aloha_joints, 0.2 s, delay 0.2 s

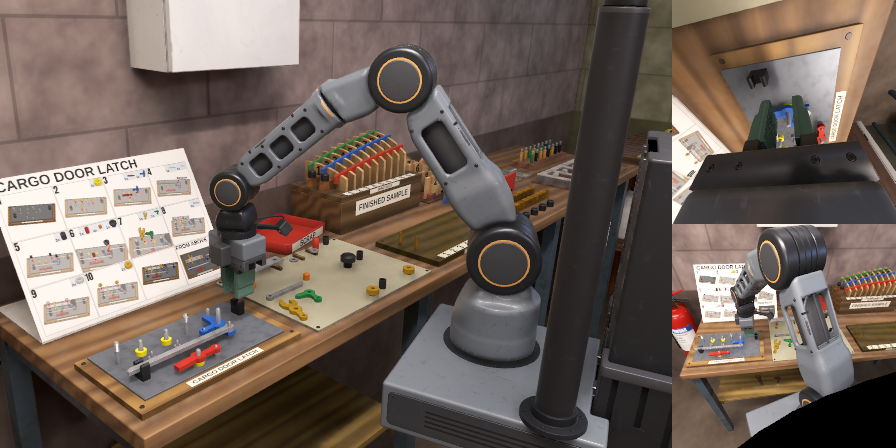R joints -12 28 104 -1 48 118, 502 96 83, 0 -1 -100, -97 25 0, 22. Torso joints 510. Base. Camera -83 941 562, 40 -86 -33, -90 -43 3
[-0.217, 0.483, 1.818, -0.011, 0.844, 2.053, 0.24, 0.510, 0.000, 0.000, 0.000]

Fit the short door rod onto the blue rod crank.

[0.008, 0.464, 1.856, -0.013, 0.823, 1.829, 0.24, 0.510, 0.000, 0.000, 0.000]
